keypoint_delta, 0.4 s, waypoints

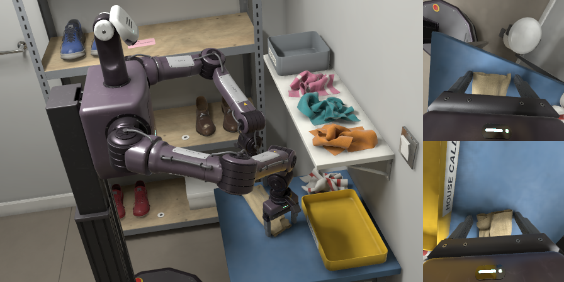R 124 1191 1193, 0 100 0, -86 0 -51, 96. L 43 1192 1402, 0 100 0, 92 0 40, 96. Base. Camera 1207, -5 57 82, 100 9 0

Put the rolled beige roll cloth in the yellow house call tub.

R500503500496501497503501502 L499503500498499498507500500 B500500500
